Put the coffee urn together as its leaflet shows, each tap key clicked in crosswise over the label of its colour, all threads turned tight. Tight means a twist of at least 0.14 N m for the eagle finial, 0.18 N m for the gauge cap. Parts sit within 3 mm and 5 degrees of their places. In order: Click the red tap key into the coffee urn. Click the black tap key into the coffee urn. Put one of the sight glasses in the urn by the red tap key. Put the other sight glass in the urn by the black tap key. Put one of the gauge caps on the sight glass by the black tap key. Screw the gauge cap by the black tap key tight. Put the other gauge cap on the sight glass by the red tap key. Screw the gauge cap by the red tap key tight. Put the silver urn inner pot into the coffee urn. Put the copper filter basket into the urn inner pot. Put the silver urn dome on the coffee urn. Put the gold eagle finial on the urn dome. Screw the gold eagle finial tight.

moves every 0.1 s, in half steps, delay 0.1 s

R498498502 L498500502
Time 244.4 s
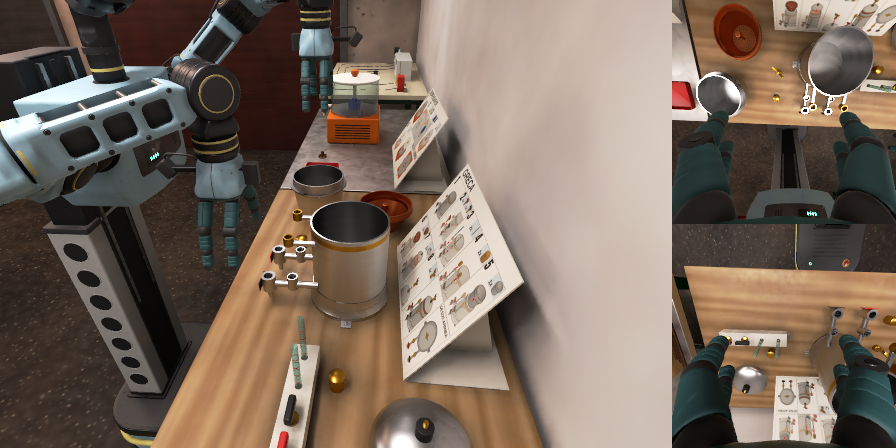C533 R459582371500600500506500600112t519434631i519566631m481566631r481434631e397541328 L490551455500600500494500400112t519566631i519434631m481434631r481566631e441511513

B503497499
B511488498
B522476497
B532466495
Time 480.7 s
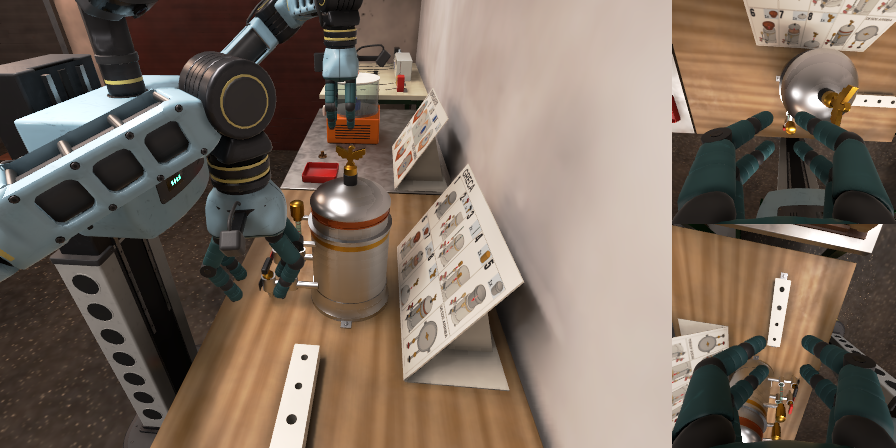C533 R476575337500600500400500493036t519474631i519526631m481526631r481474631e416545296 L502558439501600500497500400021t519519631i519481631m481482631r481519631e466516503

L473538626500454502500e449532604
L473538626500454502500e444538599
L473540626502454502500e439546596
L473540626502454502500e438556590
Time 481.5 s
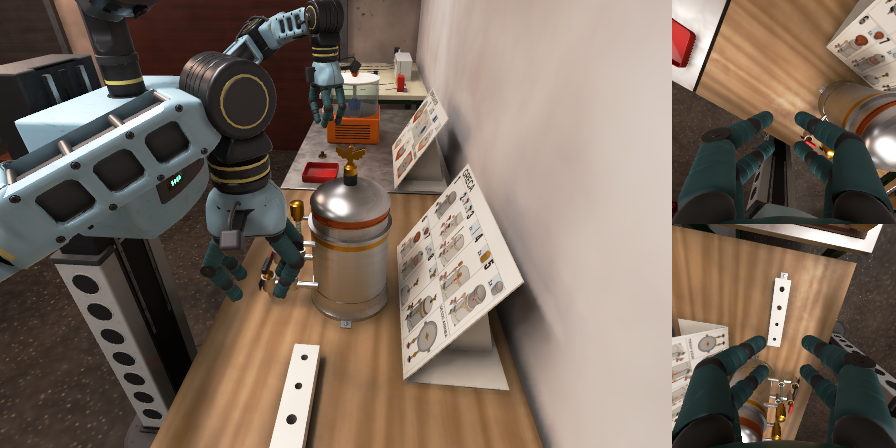C533 R476575337500600500400500493036t519474631i519526631m481526631r481474631e416545296 L493571481500600499549499413021t519519631i519481631m481482631r481519631e446532537

L481526578502472502500
L486518551502480502500
L493510528
L498502511502496500500
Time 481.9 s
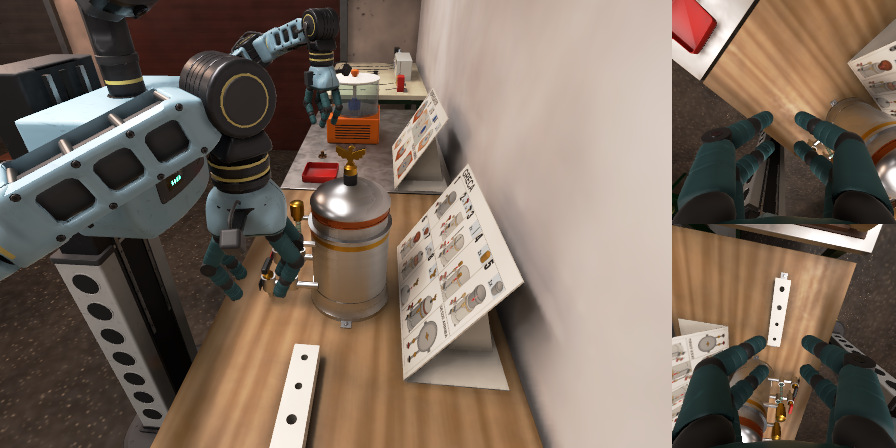C533 R476575337500600500400500493036t519474631i519526631m481526631r481474631e416545296 L490575494500600499562499422021t519519631i519481631m481482631r481519631e438542544

L498500502
hold
hold
hold
hold
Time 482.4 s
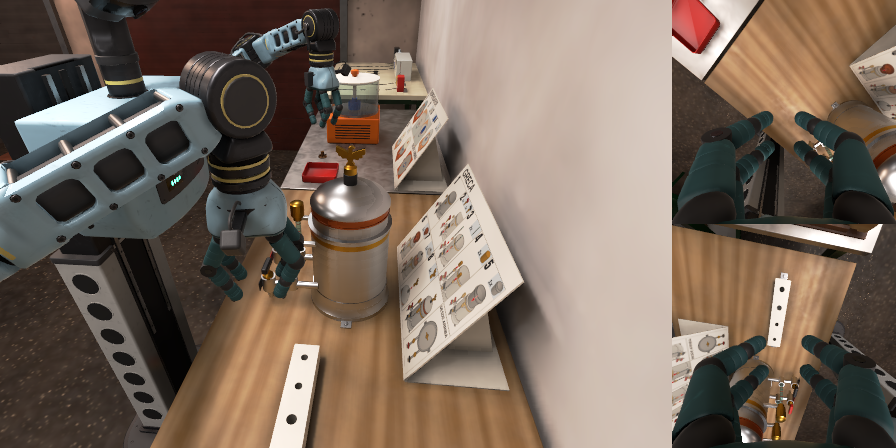C533 R476575337500600500400500493036t519474631i519526631m481526631r481474631e416545296 L491575494500600500563500422021t519519631i519481631m481482631r481519631e437543544

L498498498
hold
hold
hold
hold
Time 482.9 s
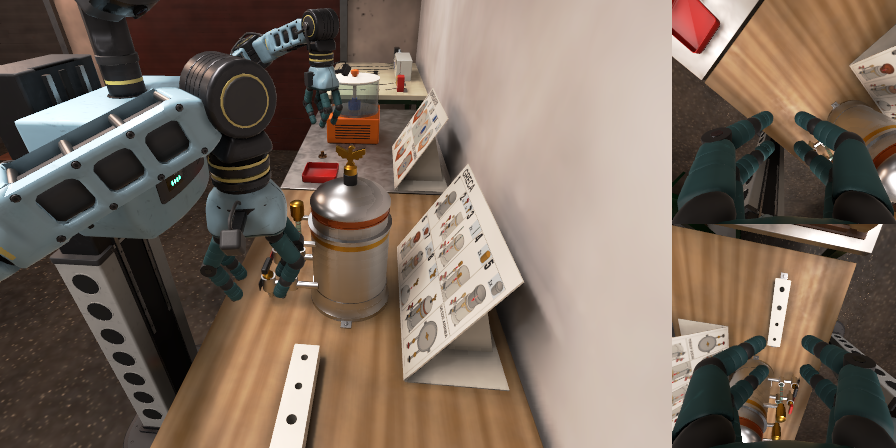C533 R476575337500600500400500493036t519474631i519526631m481526631r481474631e416545296 L491575494500600500563500422021t519519631i519481631m481482631r481519631e437543544

hold
hold
hold
hold
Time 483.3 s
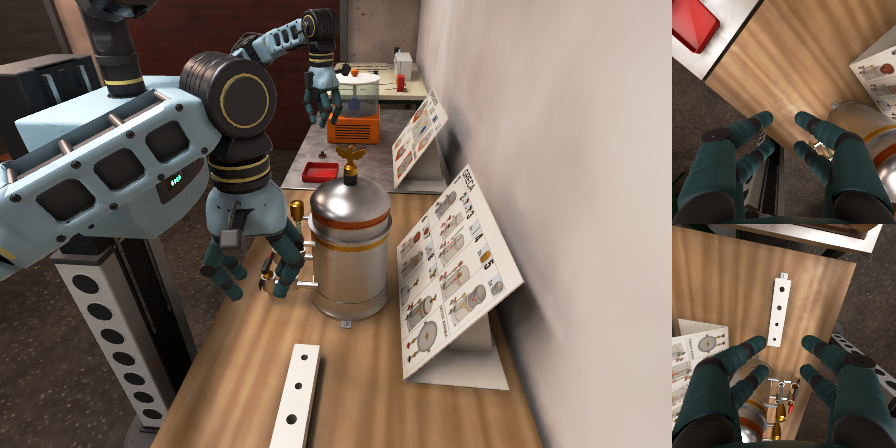C533 R476575337500600500400500493036t519474631i519526631m481526631r481474631e416545296 L491575494500600500563500422021t519519631i519481631m481482631r481519631e437543544

hold
hold
hold
hold
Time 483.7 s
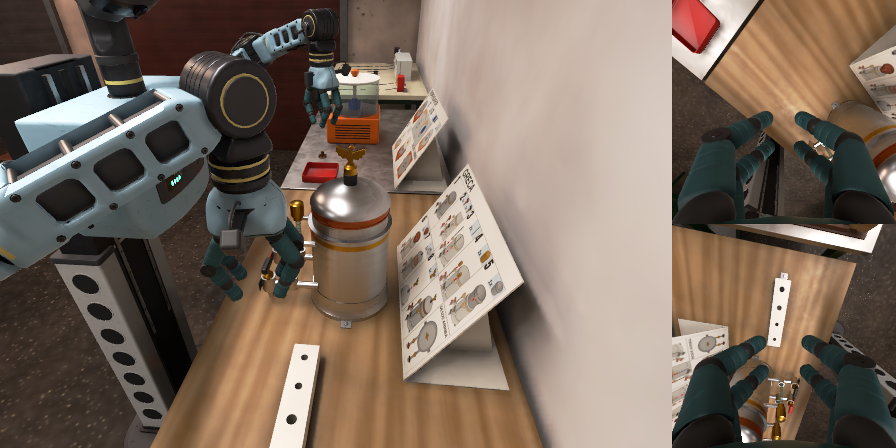C533 R476575337500600500400500493036t519474631i519526631m481526631r481474631e416545296 L491575494500600500563500422021t519519631i519481631m481482631r481519631e437543544

done
